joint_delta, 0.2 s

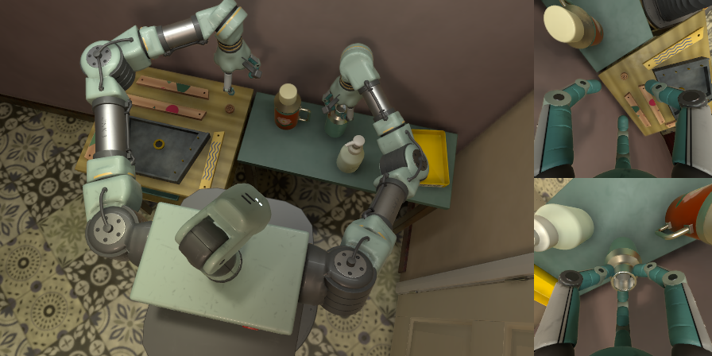R joints 61 24 -53 78 107 -134 62, 578 -185 150, 0 0 -100, 89 47 0, 32, tips 0 -23 146, 21 13 146, -21 12 146. L joints 92 26 -87 87 -127 115 -160, 547 124 274, 0 0 -100, -100 6 0, 70, tips 0 43 146, 37 -22 147, -37 -22 147. Torso joints 350. Base. Camera -32 -98 1238, 30 8 -95, 20 -98 -1

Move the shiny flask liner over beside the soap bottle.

R495498502498492504495507t500494500i504502500m496503500 L483410507417481496508501t500500500i500500500m500500500 T503 B500500500
